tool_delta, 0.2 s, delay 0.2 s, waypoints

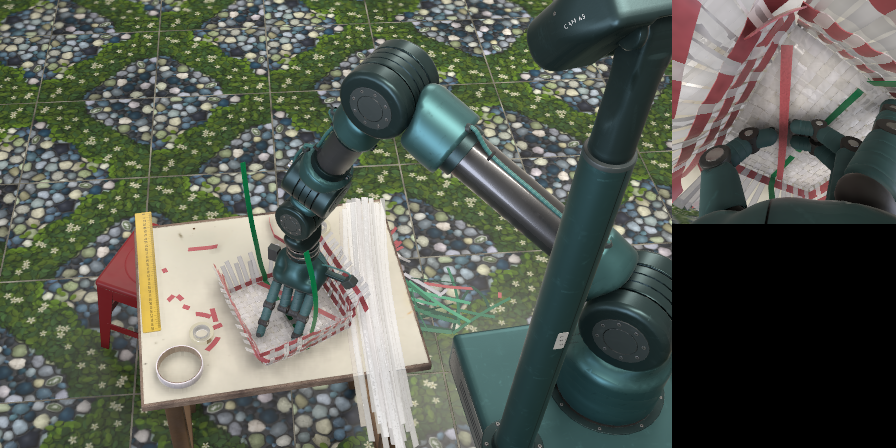R -36 1335 1047, -1 100 -2, -44 -2 -90, 14, tips 0 -17 128, 35 103 128, 12 15 131, -12 15 131, -35 102 129. Camera 1339, 1 73 69, 100 -2 0

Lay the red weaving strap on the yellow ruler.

R499500500499500500490t500504500i500499501m500496500r500496500l500501500
